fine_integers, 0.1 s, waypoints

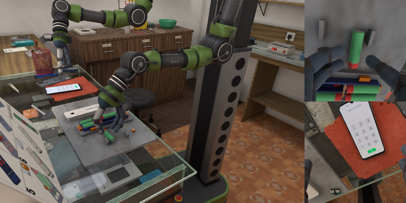R 672 -162 134, 3 1 -100, -29 -96 -2, 126, tips 0 -75 146, 12 74 147, -12 74 147. L 597 256 43, 15 2 -99, 95 26 15, 31, tips 0 24 145, 12 -23 147, -12 -24 147. Base. Camera 762 871 488, -41 -78 -47, -89 45 5
67154,-16211,13359,-30913,4614,-401,12610,0,-7486,14559,1152,7364,14674,-1151,7364,14674,59670,25600,4348,18434,24011,1587,3052,0,2410,14536,1152,-2347,14658,-1152,-2356,14668,0,0,0

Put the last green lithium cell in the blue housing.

67126,-16223,13375,-30911,4606,-405,12610,0,-7483,14560,1152,7361,14675,-1152,7361,14675,60132,25619,2748,19208,24891,67,1844,0,1755,14536,1151,-1699,14659,-1151,-1708,14668,1,-59,-6
